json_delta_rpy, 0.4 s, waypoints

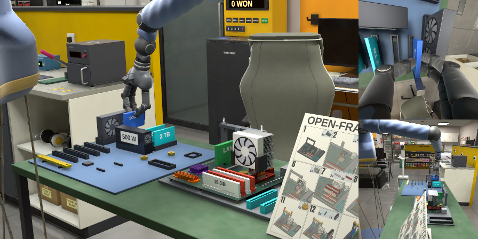R 891 -82 123, 13 28 -95, 41 86 31, 6, tips 0 -15 176, 15 13 177, -15 13 177. Base. Camera -962 -948 577, 91 34 -24, 34 -94 -4

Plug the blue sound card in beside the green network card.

{"arm": {"position": {"x": -10.1, "y": -12.0, "z": 35.0}, "rotation": {"roll": -0.1, "pitch": 0.1, "yaw": 0.0}, "grip": 0.00, "thumb": {"thumb_x": 0.0, "thumb_y": 30.5, "thumb_z": -16.7}, "index": {"index_x": 0.0, "index_y": -23.6, "index_z": -11.6}, "middle": {"middle_x": 0.0, "middle_y": -23.7, "middle_z": -10.9}}}
